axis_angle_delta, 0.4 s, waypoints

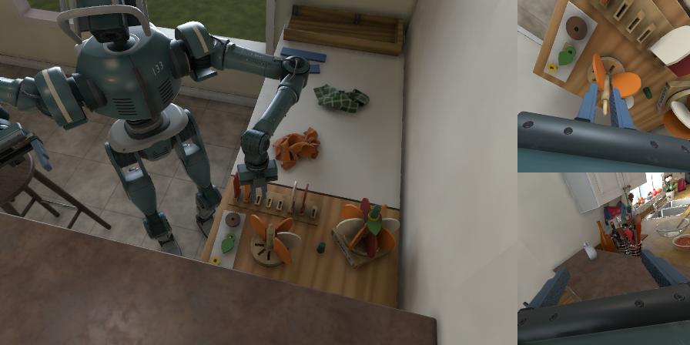R 399 -333 1367, 99 8 -9, 6 -99 -15, 110. L 493 176 1016, 19 -7 -98, 37 93 1, 20. Base. Camera 1001 -129 1967, -50 30 -81, 52 85 0

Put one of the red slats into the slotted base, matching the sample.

right position: 0.0 0.0 0.0
left position: -14.6 0.6 -1.7; rotation: 0.22 0.35 -0.91 25.7
base: 0.0 0.0 0.0
